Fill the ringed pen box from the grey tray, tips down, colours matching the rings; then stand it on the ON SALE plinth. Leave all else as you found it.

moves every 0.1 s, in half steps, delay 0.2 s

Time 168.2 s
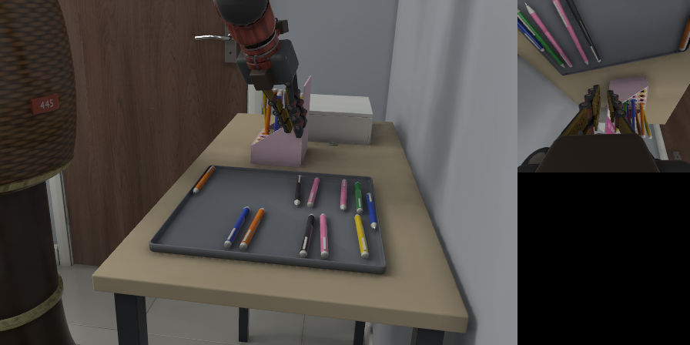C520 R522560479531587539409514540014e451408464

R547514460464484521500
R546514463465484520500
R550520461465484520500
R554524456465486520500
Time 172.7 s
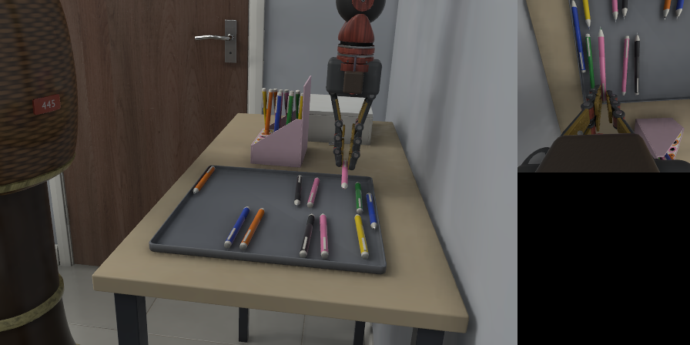C520 R542571470501600501402501518009e470421476

R449450536533514481500
R449456533535514480500
R455464530533514481500
R455466530533514481500
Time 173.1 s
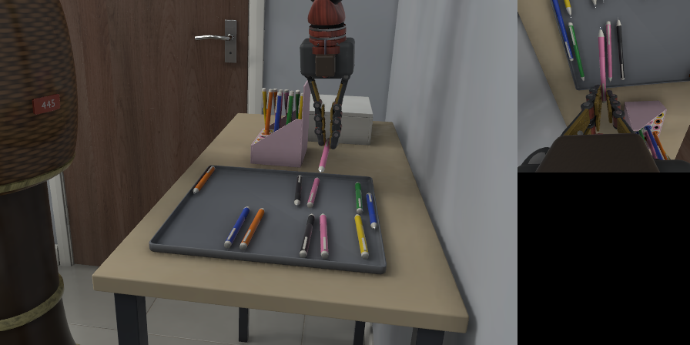C520 R533561477514597518404509527009e461407472

R454466533535514480500
R450464537535514477500
R447464541539516475500
R444464545540518473500e459510481
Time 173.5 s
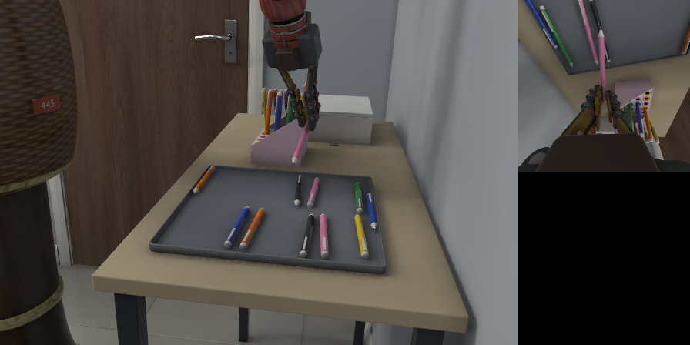C520 R523554484530588537409514539009e449402468

R447466545542518472500
R450468546543518471500
R452470547545518470500
R454472546545520470500
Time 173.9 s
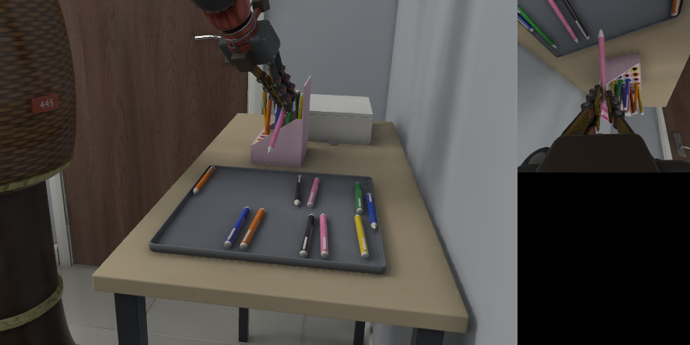C520 R512548493551567554418517555009e440404465

R458476544545520470500
R461480543545520470500
R469482541545520470500
R476486540543520471500
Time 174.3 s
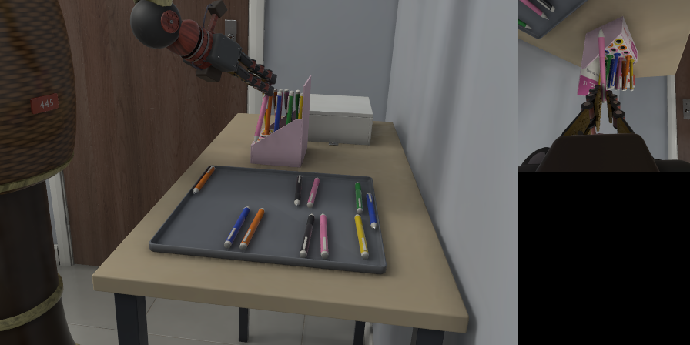C520 R503543503570536562431513571009e439417465

R484492538542518469500
R490498537539518471500
R498508530527512482500
R504514521
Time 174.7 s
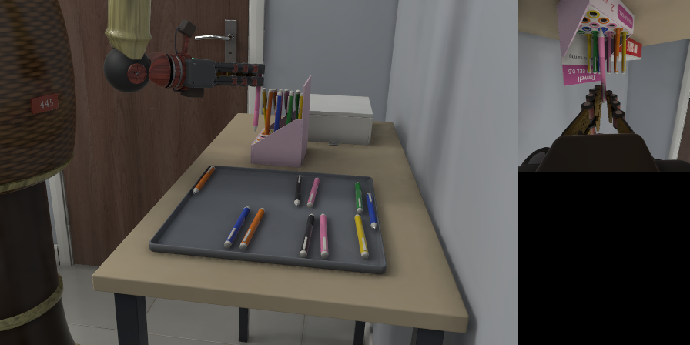C520 R499541512582502557443503582009e444438474

R505510509
R501502502502500499500
hold
hold
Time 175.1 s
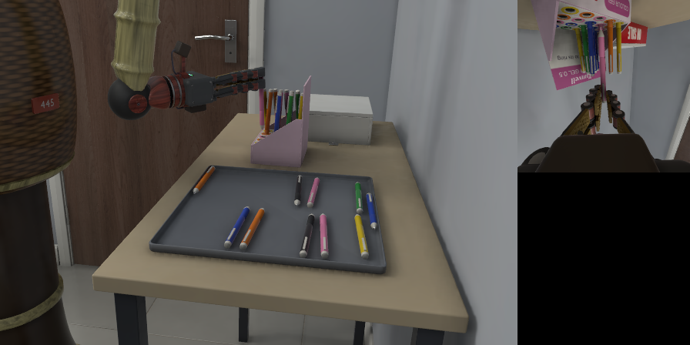C520 R500544516584493554446499584009e445445478

hold
hold
R500502500
R503506501497500499500
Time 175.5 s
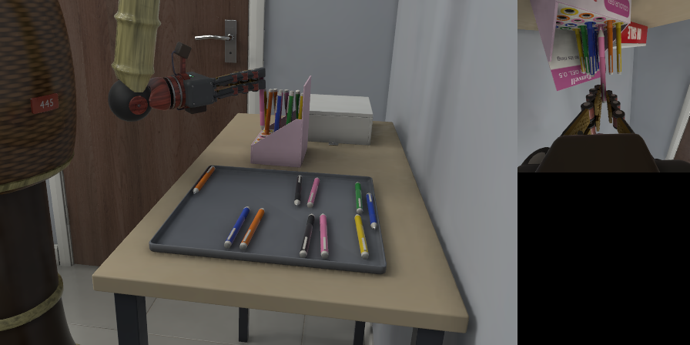C520 R500544516584493554446498584009e446445479

R503514501
R501524502
R501532502
R503536501497502504500
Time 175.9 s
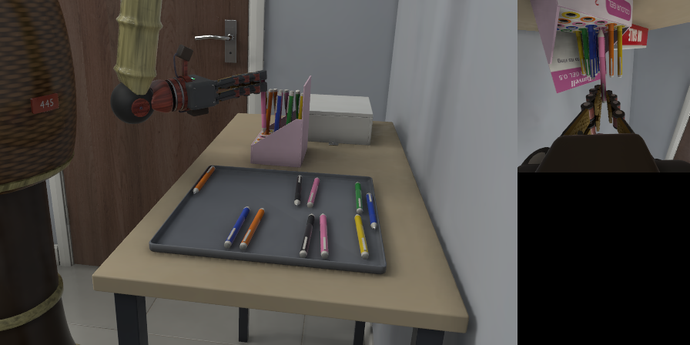C520 R501547517584493554446500584009e446449479

R506532503494502510500
R508524507491500514500
R505512504
R498502501497500504500
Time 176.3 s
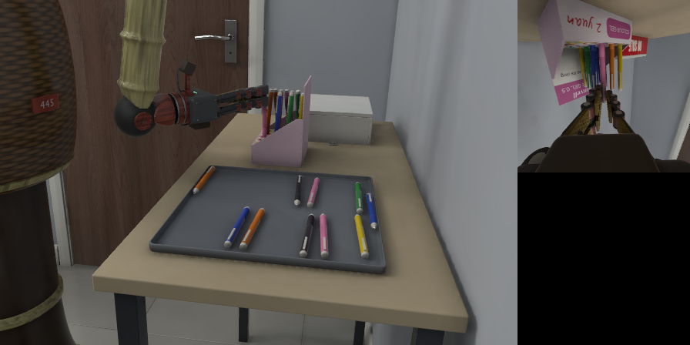C520 R503555517584498554446500584009e447451480

hold
R497496499
R497496499500500500510
R497496499500500500505
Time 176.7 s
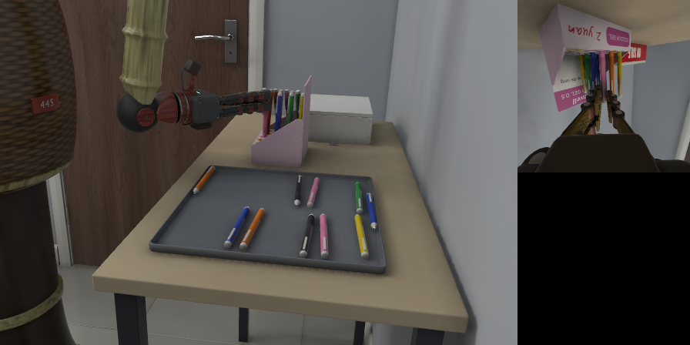C520 R503556518584502554446500584009e448451481

hold
hold
R496498497
R491498487498498501500e493500486
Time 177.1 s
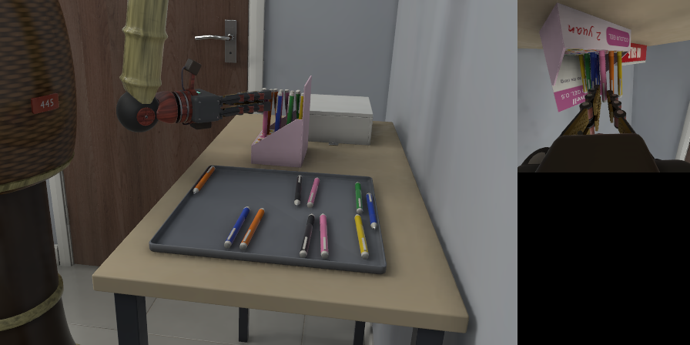C520 R503556518584502554446500584014e448451481

R486498473495496503500
R490496460483492511500
R499498451470486520500
R511496443462480526500
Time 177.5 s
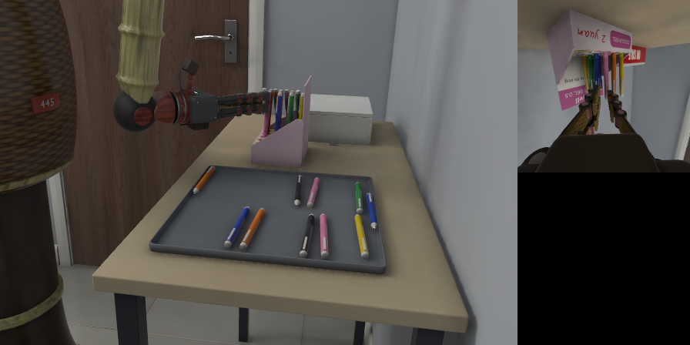C520 R502557513583508556444502583014e446447474

R518498439460478527500
R527500434458478528500
R531504430457480527500
R538504426457480527500
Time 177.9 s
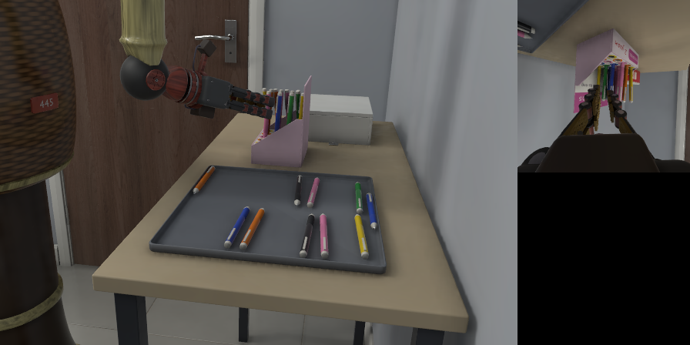C520 R505557500570539560431512572014e443427463

R542506424458480528500
R546506420460480527500
R547508421460482527500
R548510423461482525500
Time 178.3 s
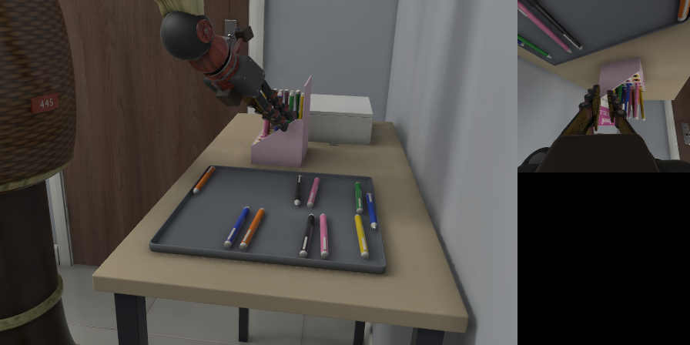C520 R514559485551567554419516556014e445414459

R549510425463482524503
R548512428465484523500
R548512432464484521500
R546512436465486520500
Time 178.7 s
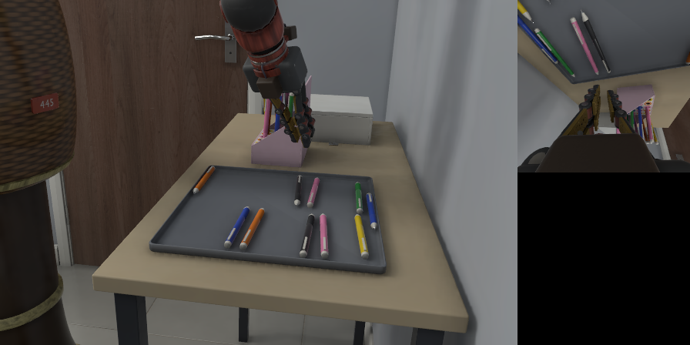C520 R525562469531587539410514541014e454411457

R545512439467486519500
R545516439468486521500
R547520438466484522500
R546522433465486520500
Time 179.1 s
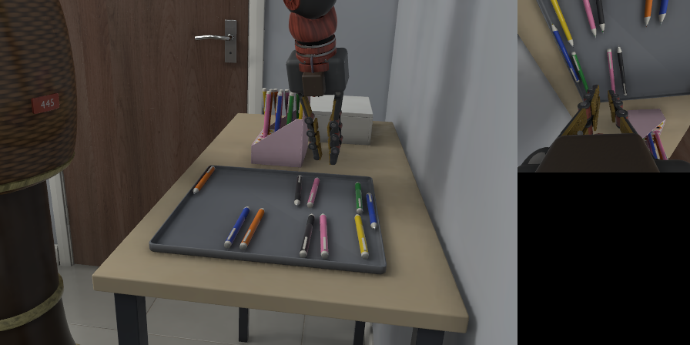C520 R535566456514597520404508528017e463415459

R546524433468488517500
R536518448479492511500
R523512466489496506500
R509504482496498500500
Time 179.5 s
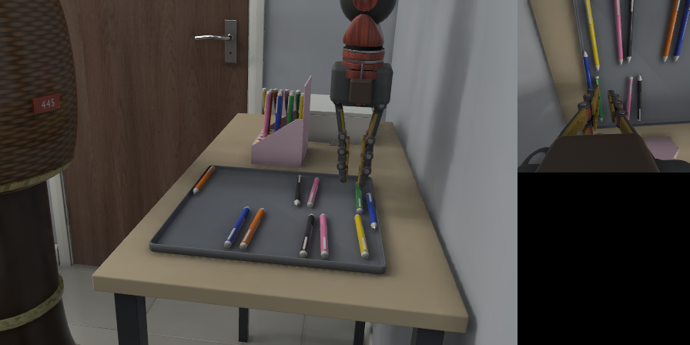C520 R544572443500600502402500519017e470428460

R501500493
hold
hold
hold
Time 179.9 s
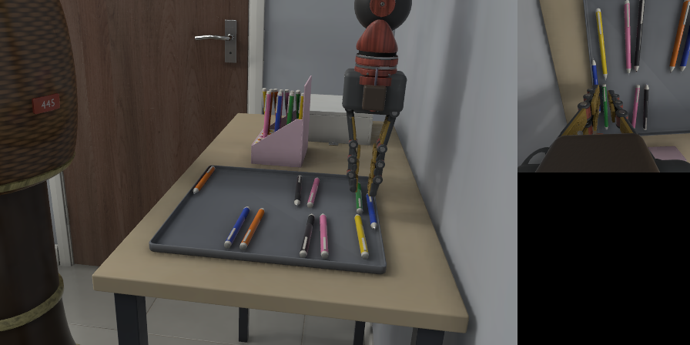C520 R546573440500600500402500518017e471431459

hold
hold
hold
R494504501499500489500
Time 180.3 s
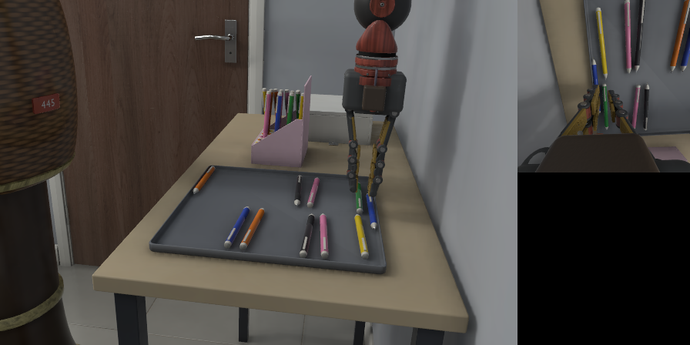C520 R546573440500600500402500518017e471431459

R490514503497498481500
R488518502497498477500
R489516501497498477500
R491518500497498486500
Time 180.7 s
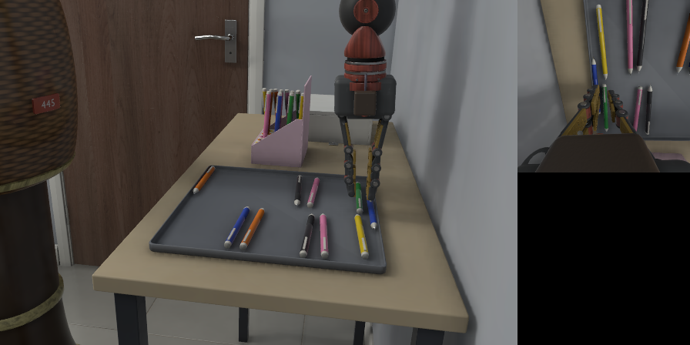C520 R545576441511599498402511517017e469428459

R496520500
R498514501
R497504499
R489498501
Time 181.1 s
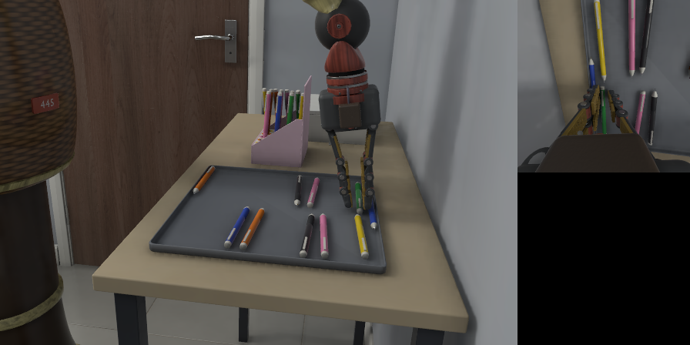C520 R544580441517599497403517516017e469429459

R483496502
R489496501502500508500
R499496498503500519500
R507502496503500523500
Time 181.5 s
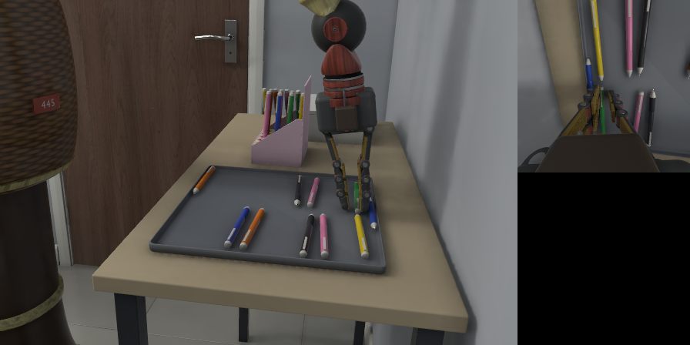C520 R542580441515599497402515516017e469429459

R504504498503500523500
R499502498
hold
R493494499500500500500
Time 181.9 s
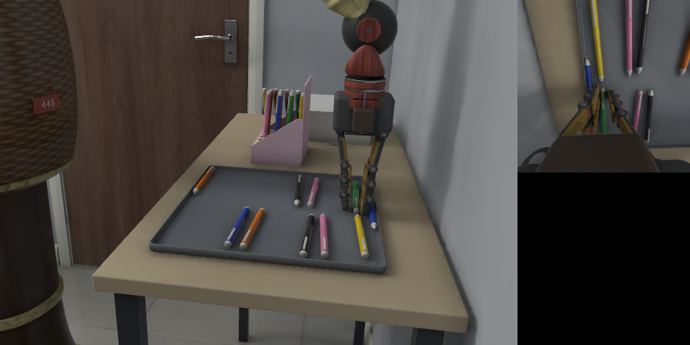C520 R544582441500600500401500516017e472436459

R496494500500500500483
hold
hold
R499496498
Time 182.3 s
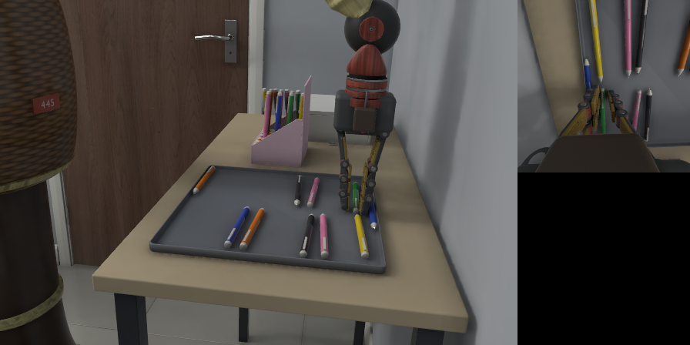C520 R543582441500600500401500516017e472436459

hold
hold
hold
hold
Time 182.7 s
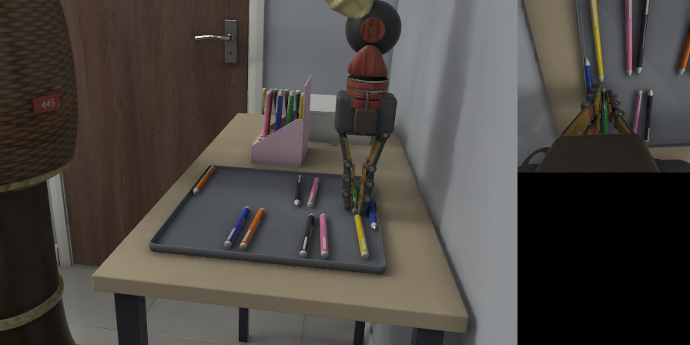C520 R544582441500600500401500516010e472436459

R497494499
R497480499
R497464499
R497450499
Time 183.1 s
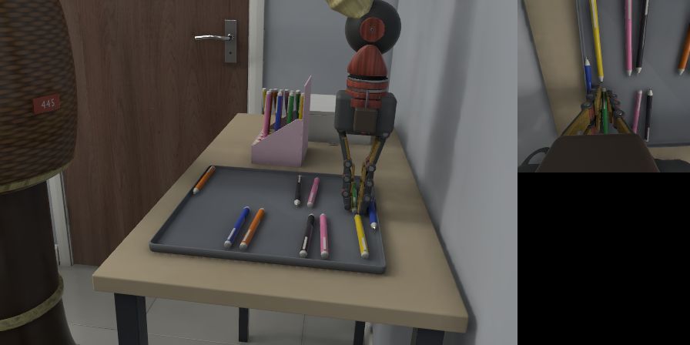C520 R544580441500600499401500516009e471435459

R496448500
R497464499
R496486500
hold
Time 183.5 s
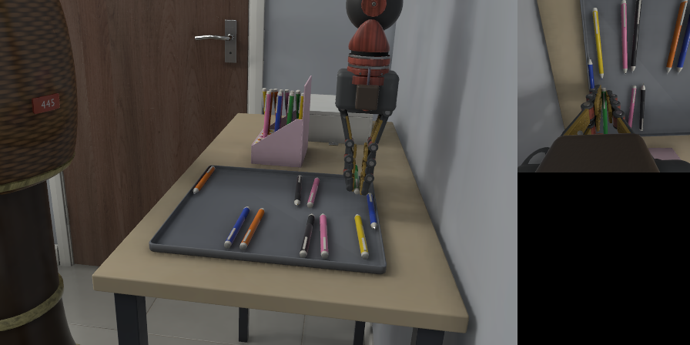C520 R544571441501600499401501516009e470428460

hold
R493486508501498497500
R486472521500494496500
R476454537497484486500
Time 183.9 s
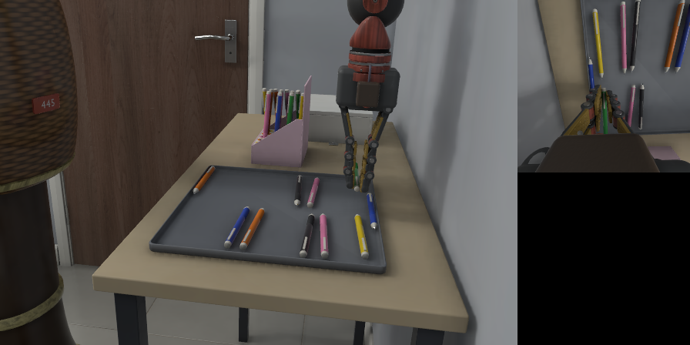C520 R543571442500600500401501516009e470427460

R468446548495474478500
R465444554492468471500
R464450552489464470500
R466458551488462468500
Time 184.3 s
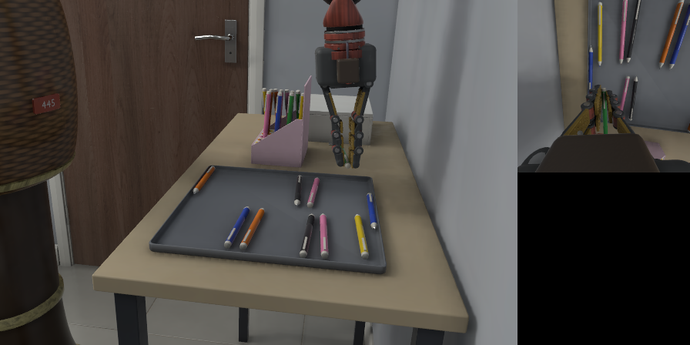C520 R538561451516599497401516498009e463409466

R469462550488464468500
R476470537490472476500
R483480524492482484500
R487486518494486488500
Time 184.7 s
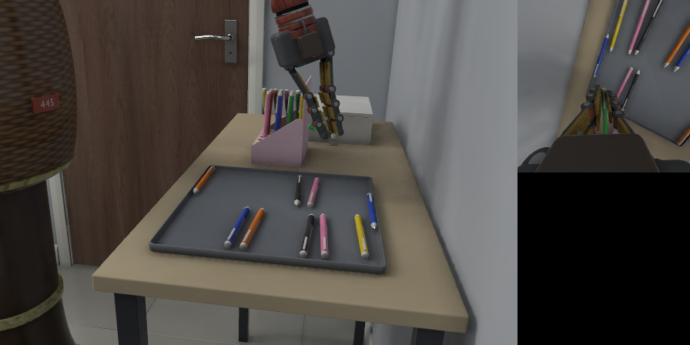C520 R532553461539592494411536472009e455397472

R487488518494486488500
R486486521494486488500
R481482528492482484500
R474474541487474475500
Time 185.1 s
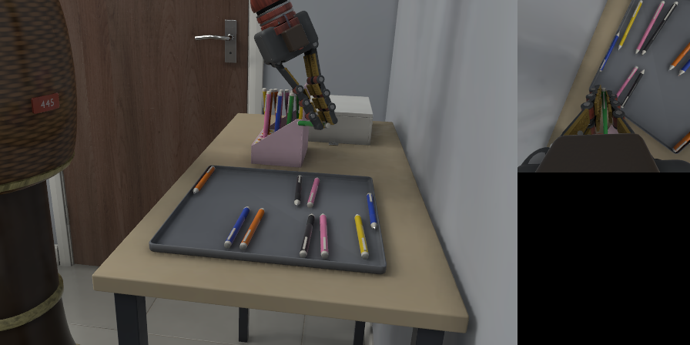C520 R529551465548588494418542461009e452395475

R469470550481468467500
R469472552479466464500
R470476551479466464500
R473480552476468463500
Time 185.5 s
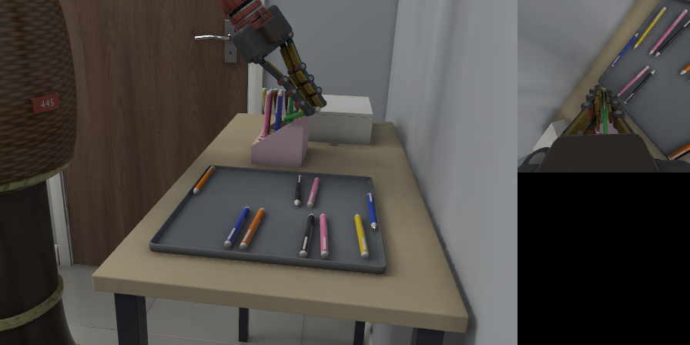C520 R524546475566575495439551439009e448394480

R477480550476468463500
R476482549475468461500
R477484548475470461500
R477488548474472459500
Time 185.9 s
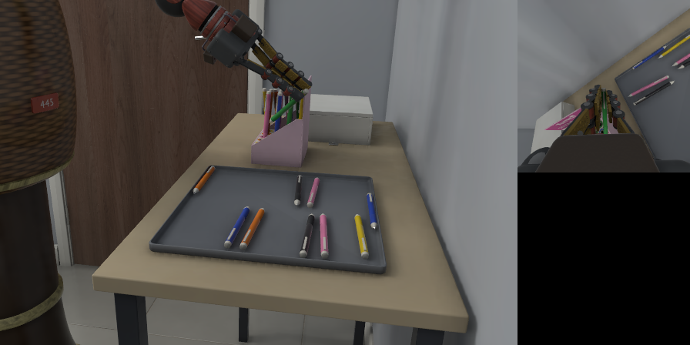C520 R519542486584554501469550419009e449401485

R483490545473476457500
R484492542473478456500
R487494540473480456500
R491496539472482454500
